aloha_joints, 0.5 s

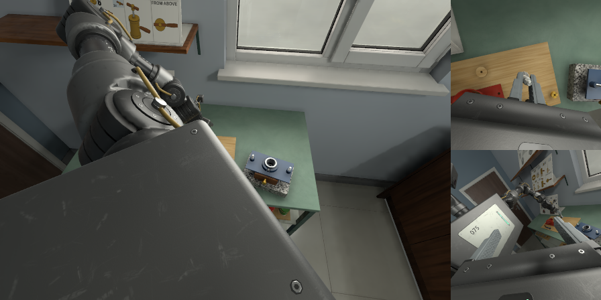R joints 49 37 -16 126 -63 42 -78, 362 -102 602, -37 93 -7, 88 32 -36, 110. L joints 45 94 -100 114 -15 -31 -59, 305 608 171, 37 20 -91, 48 -88 0, 13. Torso joints 937. Head 60 54. Camera 87 64 823, 30 51 -81, 86 -51 0
[0.789, 1.639, -1.739, 1.982, -0.266, -0.540, -1.034, 0.12, 0.860, 0.639, -0.284, 2.191, -1.098, 0.734, -1.356, 1.00, 0.937, 1.039, 0.942]

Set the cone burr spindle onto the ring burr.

[0.912, 1.489, -1.544, 2.123, -0.614, -0.572, -1.172, 0.00, 0.859, 0.640, -0.283, 2.191, -1.098, 0.734, -1.356, 1.00, 0.937, 1.039, 0.942]
